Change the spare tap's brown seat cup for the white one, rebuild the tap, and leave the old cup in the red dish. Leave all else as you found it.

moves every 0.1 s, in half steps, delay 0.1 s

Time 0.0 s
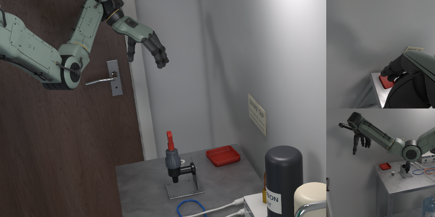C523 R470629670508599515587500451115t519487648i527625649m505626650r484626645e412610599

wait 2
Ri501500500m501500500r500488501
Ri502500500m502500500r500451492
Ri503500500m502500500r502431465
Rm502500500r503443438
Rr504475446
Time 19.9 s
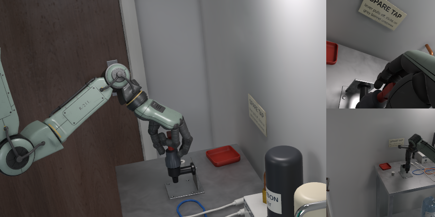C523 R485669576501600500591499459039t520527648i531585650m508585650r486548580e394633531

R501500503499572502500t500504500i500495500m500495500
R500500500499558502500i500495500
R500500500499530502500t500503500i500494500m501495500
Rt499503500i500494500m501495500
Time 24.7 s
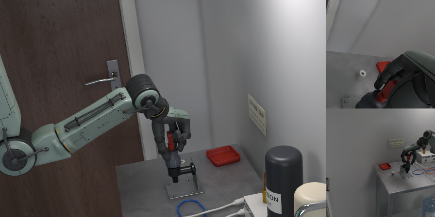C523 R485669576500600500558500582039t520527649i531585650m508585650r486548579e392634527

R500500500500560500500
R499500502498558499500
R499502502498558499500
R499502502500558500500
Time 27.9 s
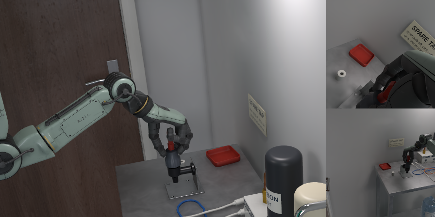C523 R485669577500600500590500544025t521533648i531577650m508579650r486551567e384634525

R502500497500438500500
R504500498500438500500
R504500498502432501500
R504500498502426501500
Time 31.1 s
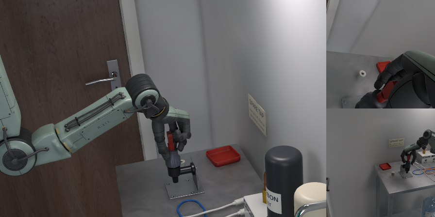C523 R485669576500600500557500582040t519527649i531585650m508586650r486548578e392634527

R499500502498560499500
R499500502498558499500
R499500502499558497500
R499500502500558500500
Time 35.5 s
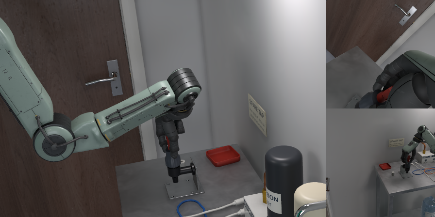C523 R485669576500600500466500594025t521533649i531578650m508578650r486551567e418629532

R503500499t500513497i499493498m500494498
Rt500502500i500499500m500499500
Rt500499500i500501500m500501500
R503500499500502500500
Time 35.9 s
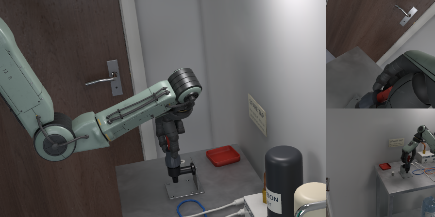C523 R485669576500600500466500594027t521533649i531578650m508579650r486551567e418629532

Rt500499500i499500500m500501500
R500500500499506502500i499500500
R500500500499528502500t500496500i500503500m500504500
R500500500500552500500t499495499i500507499m500505499r500498505
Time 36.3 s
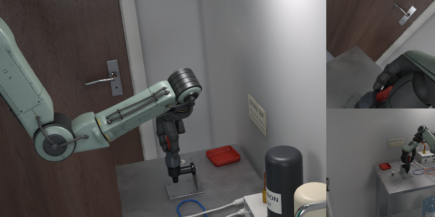C523 R486669576500600500469500595030t521531649i531580651m508581650r486551567e418629532

R498500499500572500500t499496500r500499506
R496500500500582500500t499499500i500503500r500500508
R496500500501582498500i500499500r500499507
R497500501501578498500
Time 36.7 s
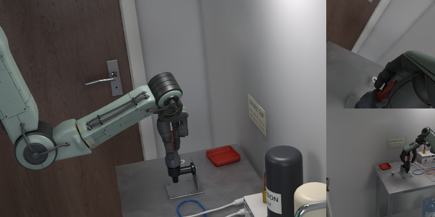C523 R486669576499600500518500598040t520527649i531587650m508585649r486550574e404632529

R499500502501572498500r500499503
R500500500499568497500
R500500500498564499500
R499500502500560500500
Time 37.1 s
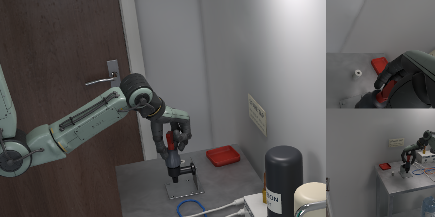C523 R486669576500600501567500574039t520527649i531585650m508586649r486549579e389634527

R499500502501560498500
R499502502499558497500
R499502502498558499500
R499500502500558500500
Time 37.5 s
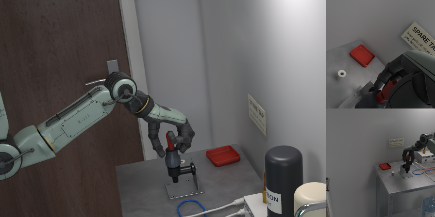C523 R485669576500600501593499537039t520527649i531585650m508586649r486549579e384634524

R502500501500558500500
R502500501500562500500
R499500502499566502500
R499500502499570502500
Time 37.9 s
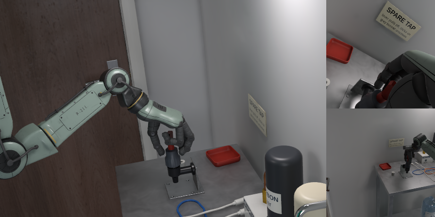C523 R485669576501600501600499492039t520527649i531585650m508586649r486549579e387634525

R501500503499576502500
R501500503499578502500t499502500i500498500m500498500
R501500503499572502500t499505500i500495500m500496500
R502500501499558502500m500496500
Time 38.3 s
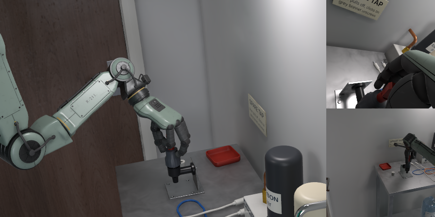C523 R485668576501600500580499440038t520528649i531585650m508585649r486549579e397633534

R500500500499532502500t500504500i500495500m500496500
Rt500504500i500495500m500496500
Rt500499500i500495500m500501500
Rt501505499i499498499m500498499
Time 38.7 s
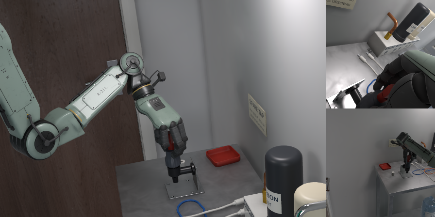C523 R485668577501600500561499420029t519532649i531579650m508581650r486549579e403632540

R500502500500496500500t501513497i499495498m500495498r500500497
R500502500500488500500t502518495i498493497m500492497
R498500499500468500500t501514497i499494499m500495499r500500496
R499500497500444500500t501514497i499493499m500494499r500500497
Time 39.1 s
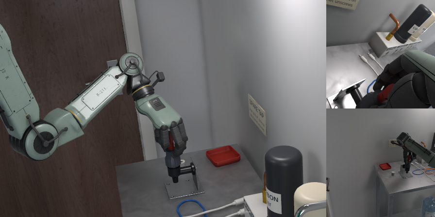C523 R485669577501600500564499423026t520534648i531578650m508580649r486549577e402632540

R501500498500430500500t500514496i499492498r500500497
R501500498500424500500t500517495i499491497m500493497r500501497
R501500498500426500500t500520494i499491497m499492497r500501497
R499500497501430498500r500501497
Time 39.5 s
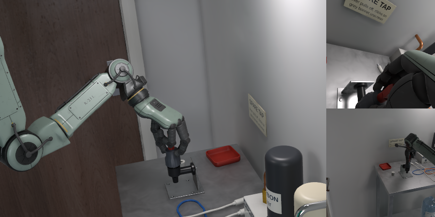C523 R485669576500600499593500462026t520533648i531578650m508579649r486549573e393634530

R499500497503434499500r500501497
R501500498503438499500r500501497
R501500498501440498500
R501500498501440498500
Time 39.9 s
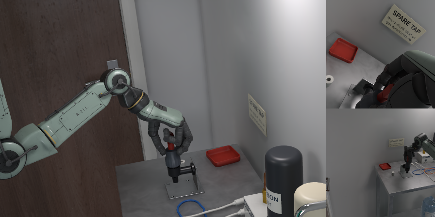C523 R485669576500600500599500512025t520534648i531578649m507579649r486551569e385634524

R503500499500442500500
R503500499500442500500
R503500499502440501500
R504500498502438501500
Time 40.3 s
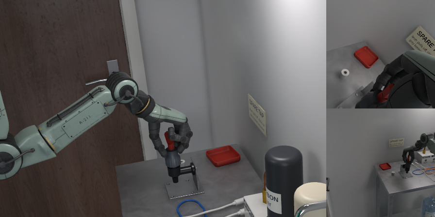C523 R485669576501600500584500554025t520534648i531578649m507579649r486551568e385634525

R503500499502438501500
R503500499500434500500
R503500499499428502500
R504500500499422502500t499519495r500501499
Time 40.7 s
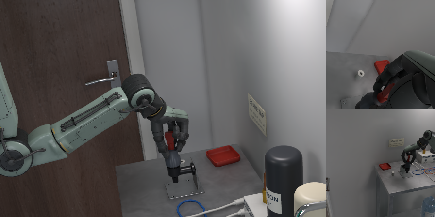C523 R485668576501600500550499586025t520534648i531578650m507579649r486551568e393634528

R504500500501416503500
R504500500501416503500
R504500500499424502500
R504498500499442502500
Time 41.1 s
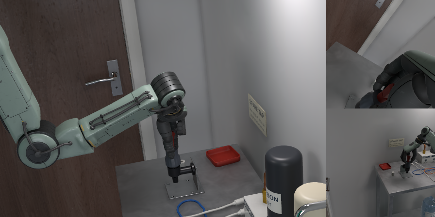C523 R485668576500600500492500600025t520534648i531578649m507579649r486552567e411631530

R503498502501470503500
Rt498519494m501492497
hold
hold
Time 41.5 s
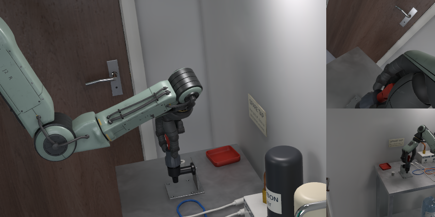C523 R485668576500600501466499594025t520534648i531578650m508579649r486552567e419629532

R502500501t499511497i499494499m500495499
R502500501500502500500t500502500i500499500m499499500
Rt500499500i500501500m499500500
Rm500501500
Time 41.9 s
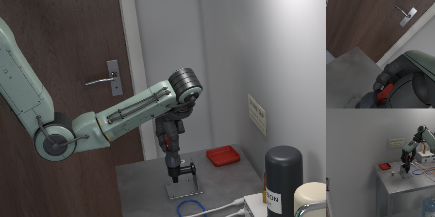C523 R485668576500600501466499594027t520533649i531579650m508580650r486552567e418629532

Rt500500499i500501500
R502500501500506500500t500499500i500501500m500501500
R502500501500528500500t500496500i500504500m500504500
R500500500500554500500t500495500i499506500r500498505
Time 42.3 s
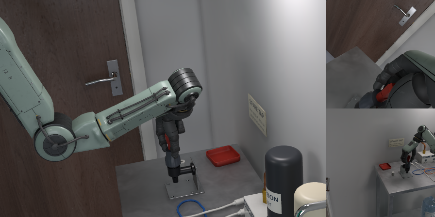C523 R486668576500600501468499595030t520531648i532580650m508581650r486552567e418629532

R498500499500572500500r500499506
R496500500500582500500t500499500i499502500r500499506
R496500500500582500500r500499506
R497500501498578499500i500499500r500499506
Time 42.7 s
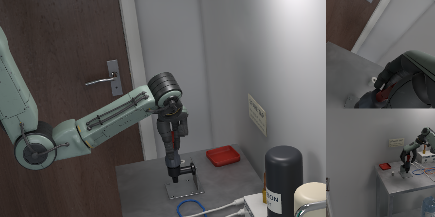C523 R486668576499600501518499598039t520527648i531586650m508585650r486550573e404632529

R499500502499574497500r500499505
R500500500501568498500
R500500500501564498500t499500500
R499500502498560499500
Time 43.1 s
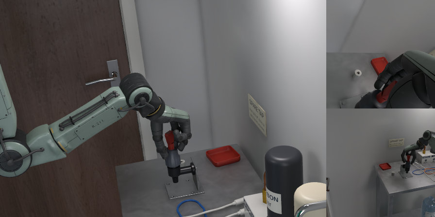C523 R485668576500600501568500574039t520527648i531585650m508585650r486549579e389634527

R499500502498558499500
R499500502501558498500
R500500500501558498500
R500500500500558500500
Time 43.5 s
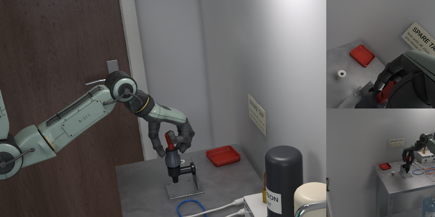C523 R485668576500600501593500537039t519527648i531585650m508585650r486549580e384634524

R499500502500560500500
R499500502498562499500
R501500503499564502500
R501500503499568502500
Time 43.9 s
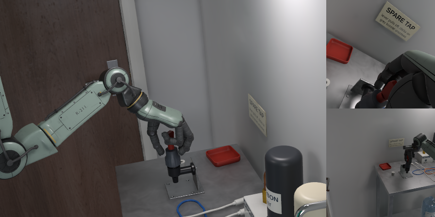C523 R485668576501600500600499492039t519527648i531585650m508585650r486549580e387634525

R502502501499576502500
R502502501499580502500t500502500i500498500m500498500
R501500503499574502500t500504500i500495500m500495500
R499500502499558502500t500504500i500495500
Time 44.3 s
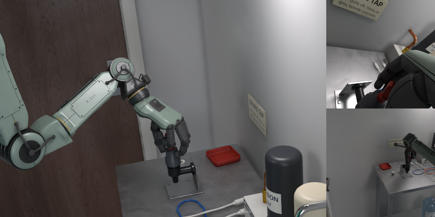C523 R485668576501600500580499440038t519528648i531585650m508584650r486549580e397633534

R500500500499530502500t500504500i500495500m500495500
Rt500504500i500495500m500499500
Rt500499500i500499500
Rt501507498i499497499m500496498r500500498
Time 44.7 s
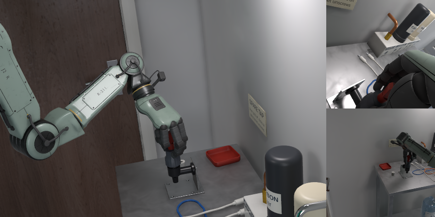C523 R486668577501600499561499421029t519531649i531579650m508581650r486549580e403632540

Rt501514496i499494498m500493497r500500496
R500500500500490500500
R498500499500466500500i499493498m499493498r500500497
R498498499500444500500r500500497
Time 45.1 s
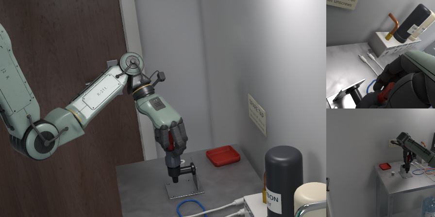C523 R486669577501600499563499423027t520533648i531578650m508580649r486549576e402632540

R498498499502430501500t500513497r500500497
R498500499502422501500t500516496i499492498m500492497r500501497
R499498497501424498500t500518495i499491497m500491497r500501497
R499498497501430498500t500519495r500501497
